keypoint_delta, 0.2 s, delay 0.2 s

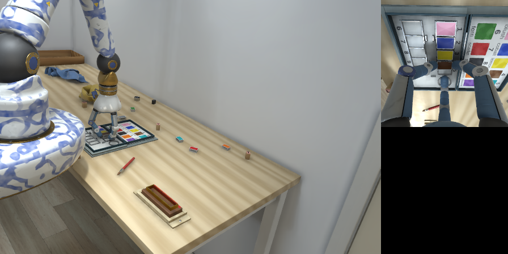R -235 489 989, 0 100 -1, 97 0 23, 32, tips 0 -24 146, 21 13 147, -20 12 145. Base. Camera 517, 5 40 92, 99 -12 0

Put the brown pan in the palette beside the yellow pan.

R501500499495500499504500501t500499500i502501500m498501500 B500500500
